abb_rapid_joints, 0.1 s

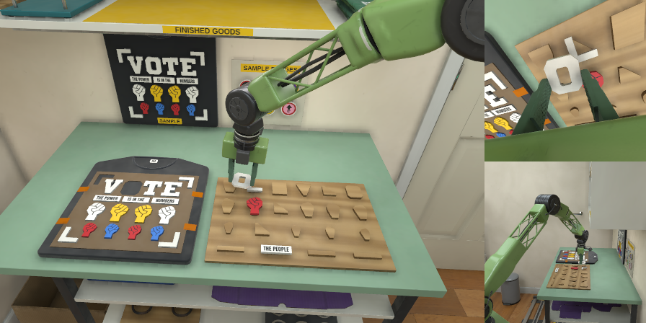R joints -3 46 84 3 47 63, 985 62 60, 5 4 -100, -88 -47 -6, 49. Torso joints 557. Base. Camera 572 606 648, 48 -63 -61, -79 -62 2
MoveAbsJ [-3.3,46.3,83.6,2.7,47.0,63.4], vmax, fine, tool0;
g_MoveTo 49.3;
Set_torso [557.0];
Set_base [0.0,0.0,0.0];

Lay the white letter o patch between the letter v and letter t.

MoveAbsJ [-5.1,49.7,76.1,1.5,52.5,63.1], vmax, fine, tool0;
g_MoveTo 48.6;
Set_base [0.1,0.1,0.0];
